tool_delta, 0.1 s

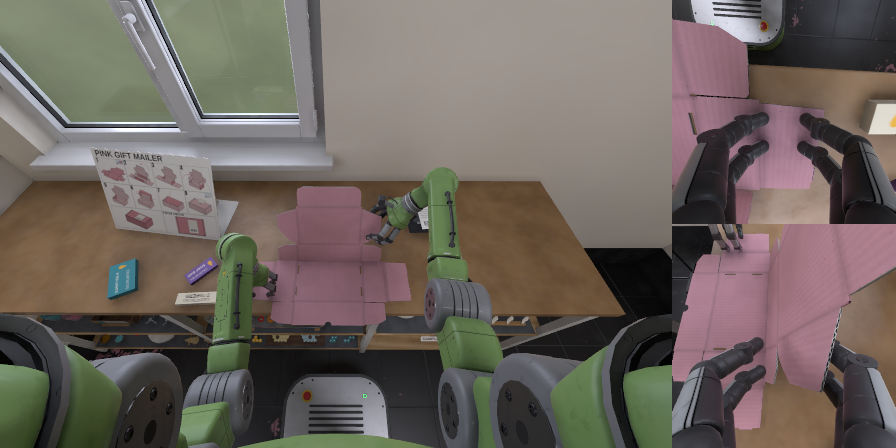R 117 674 458, -57 82 1, -1 -2 100, 45, tips 18 -30 147, 18 31 147, -18 30 147, -18 -30 146. L -243 793 312, 0 100 1, -100 0 -2, 33, tips 19 24 147, 18 -25 147, -18 -25 147, -18 24 147. Base. Head 0 54. Camera 1611, 0 81 58, 100 0 0

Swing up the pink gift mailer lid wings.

R507450489501499485499t500499499i500499500m500499500r500500500 L502500510501500500503t500502501i500499501m500502500r500503502 B500500500
